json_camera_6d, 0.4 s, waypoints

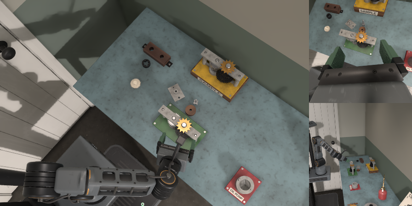R 81 135 1030, 28 -56 78, 96 22 -19, 94. Base. Camera 1251, -10 -29 -95
{"arm": {"position": [0.081, 0.135, 1.030], "rotation": [0.067, -0.802, -0.593, 0.958, 0.219, -0.188], "gripper": 0.094}, "base": [0.000, 0.000, 0.000]}

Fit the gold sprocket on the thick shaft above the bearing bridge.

{"done": true}
